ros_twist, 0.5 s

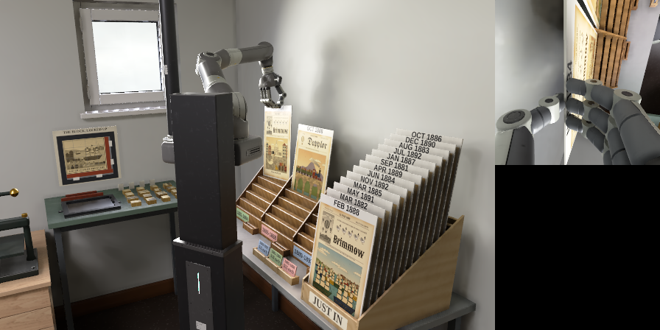R 716 162 598, 10 -15 -98, -85 50 -17, 0, tips 0 -27 176, 30 -7 166, 0 -7 167, -30 -7 167. Base. Camera -1248 -909 820, 82 52 -23, 53 -85 -3

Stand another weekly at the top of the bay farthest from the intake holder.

twist: {linear: {x: -0.018, y: -0.028, z: -0.072}, angular: {x: 0.07, y: -0.04, z: 0.00}}
gripper: {position: 0.000}
thumb: {thumb_x: 0.000, thumb_y: 0.000, thumb_z: 0.000}
index: {index_x: 0.000, index_y: 0.000, index_z: 0.000}
middle: {middle_x: 0.000, middle_y: 0.000, middle_z: 0.000}
ring: {ring_x: 0.000, ring_y: 0.000, ring_z: 0.000}
cmd_vel: {linear: {x: 0.000, y: 0.000}, angular: {z: 0.000}}
